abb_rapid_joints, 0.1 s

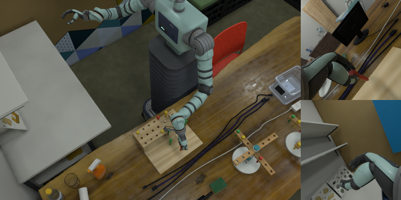R joints 24 44 0 120 134 99 -88, 525 -428 579, 97 -4 -22, -1 -99 15, 42, tips 13 12 104, 18 67 105, 3 67 105. L joints 2 23 13 91 20 -102 101, 361 521 162, 1 -1 -100, -16 -99 1, 14, tips 13 -27 104, 17 -52 105, 4 -53 105. Torso joints 427. Base. Camera 849 931 1809, -28 -41 -87, -80 60 -3
T_ROB_R: MoveAbsJ [23.8,44.0,-0.1,120.4,134.4,98.7,-87.8], vmax, fine, tool0;
T_ROB_R: g_MoveTo 42.1;
T_ROB_R: Set_thumb [12.8,12.1,104.3];
T_ROB_R: Set_index [17.5,66.5,105.1];
T_ROB_R: Set_middle [3.5,67.2,104.8];
T_ROB_L: MoveAbsJ [2.4,23.1,13.0,91.1,19.8,-101.8,100.9], vmax, fine, tool0;
T_ROB_L: g_MoveTo 13.5;
T_ROB_L: Set_thumb [13.2,-26.7,103.8];
T_ROB_L: Set_index [17.4,-52.4,104.7];
T_ROB_L: Set_middle [3.5,-53.2,105.4];
Set_torso [426.6];
Set_base [0.0,0.0,0.0];

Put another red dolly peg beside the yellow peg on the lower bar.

T_ROB_R: MoveAbsJ [23.9,44.1,-0.1,120.4,134.4,98.8,-87.9], vmax, fine, tool0;
T_ROB_R: g_MoveTo 42.4;
T_ROB_R: Set_index [17.5,66.3,105.0];
T_ROB_R: Set_middle [3.4,67.0,104.7];
T_ROB_L: MoveAbsJ [-1.2,21.9,21.7,96.3,21.9,-109.3,103.8], vmax, fine, tool0;
T_ROB_L: g_MoveTo 0.0;
T_ROB_L: Set_thumb [13.2,-34.9,101.2];
T_ROB_L: Set_index [17.0,-48.2,103.6];
T_ROB_L: Set_middle [3.6,-48.2,103.4];
Set_base [0.0,0.1,0.0];
